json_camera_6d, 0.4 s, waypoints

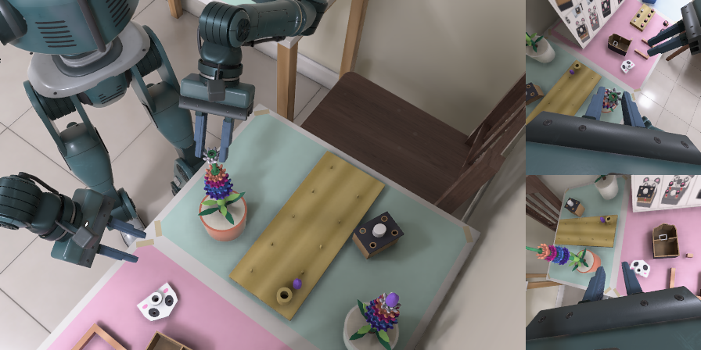R -215 117 872, 62 38 68, -27 93 -27, 30. L -85 -40 881, -13 89 44, -97 -21 13, 30. Camera 1041, -2 -48 -88
{"right": {"position": [-0.215, 0.117, 0.872], "rotation": [0.734, 0.015, -0.679, -0.267, 0.926, -0.268], "gripper": 0.030}, "left": {"position": [-0.085, -0.040, 0.881], "rotation": [-0.211, 0.404, -0.890, -0.968, -0.211, 0.133], "gripper": 0.030}}

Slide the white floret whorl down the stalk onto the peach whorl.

{"right": {"position": [-0.215, 0.116, 0.872], "rotation": [0.733, 0.007, -0.680, -0.263, 0.925, -0.274], "gripper": 0.030}, "left": {"position": [-0.085, -0.037, 0.886], "rotation": [-0.199, 0.401, -0.894, -0.972, -0.197, 0.129], "gripper": 0.028}}
